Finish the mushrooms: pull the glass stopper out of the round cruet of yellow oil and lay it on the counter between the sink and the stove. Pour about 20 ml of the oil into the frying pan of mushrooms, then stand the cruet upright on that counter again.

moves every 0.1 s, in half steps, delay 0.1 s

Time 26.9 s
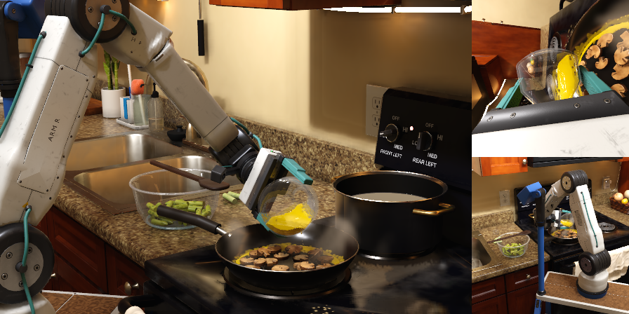C513 R524605582547527416464593510102

R496498500505504491500
R500500500
hold
hold
R500498500
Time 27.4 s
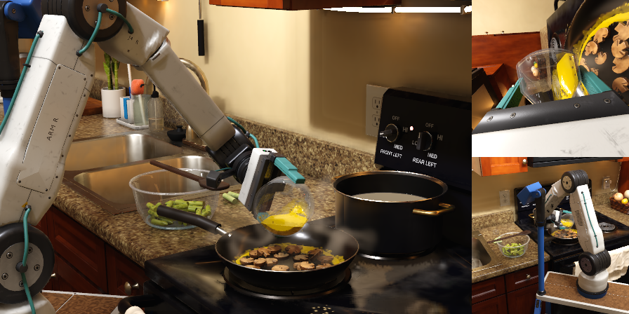C513 R523605582546527416472595515102

hold
hold
hold
R499498502501500498500
R498496511507502492500
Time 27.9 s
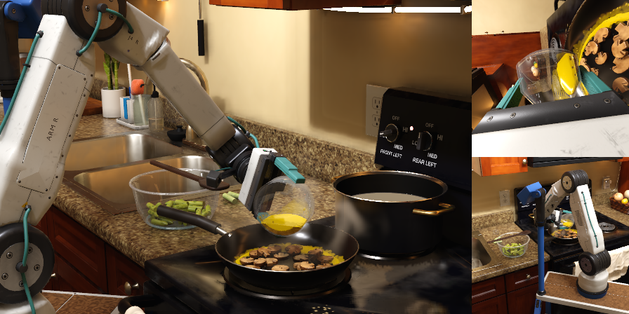C513 R523604582546527416472595515102

R498494524516504484500
R497494540525506473500
R497492554533508464500
R497490561537508459500
R499488562539508460500
